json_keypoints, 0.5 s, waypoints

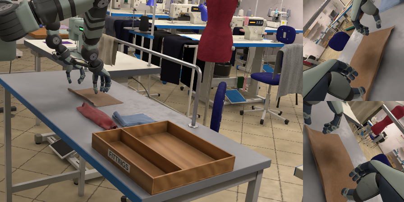R 486 -75 879, 0 0 -100, 90 43 0, 30, tips 12 18 104, 18 61 105, 3 61 105, -11 61 102. L 451 90 877, -1 0 -100, -94 34 1, 28, tips 12 -19 104, 18 -60 105, 3 -60 105, -11 -60 102. Base. Camera -321 -1483 1354, 59 75 -30, 80 -59 9
{"right": {"points": [486.6, -75.3, 998.6, 463.6, -86.0, 878.7, 508.6, -64.9, 878.5], "thumb": [12.4, 18.4, 104.4], "index": [17.8, 60.8, 105.4], "middle": [2.9, 60.6, 105.3], "ring": [-10.7, 60.9, 101.8]}, "left": {"points": [452.5, 90.3, 997.5, 428.7, 98.1, 877.6, 474.2, 81.6, 877.3], "thumb": [12.3, -19.1, 104.4], "index": [17.8, -59.7, 105.4], "middle": [3.2, -60.3, 105.3], "ring": [-10.7, -60.2, 102.3]}, "base": [0.0, 0.0, 0.000]}

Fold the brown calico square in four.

{"right": {"points": [516.0, -49.8, 1003.5, 498.3, -69.9, 883.5, 534.3, -29.6, 883.6], "thumb": [12.7, 15.7, 104.4], "index": [17.9, 63.2, 105.4], "middle": [2.9, 63.3, 105.4], "ring": [-10.8, 63.2, 101.8]}, "left": {"points": [457.5, 67.8, 1004.0, 438.4, 86.6, 884.1, 474.4, 47.8, 883.9], "thumb": [12.2, -16.1, 104.4], "index": [17.8, -63.1, 105.5], "middle": [3.2, -63.3, 105.4], "ring": [-10.8, -63.5, 102.4]}, "base": [0.0, -0.3, 0.000]}
